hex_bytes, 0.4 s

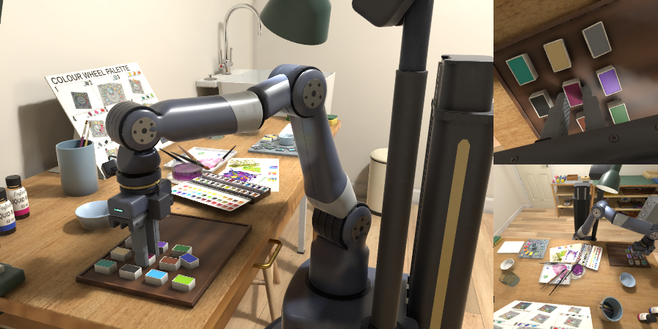R -171 377 650, 1 100 1, 40 -1 92, 19. Base. Camera 402, 0 32 95, 100 1 0

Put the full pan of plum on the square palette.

82A8C56627F081B7A1E8B800800800
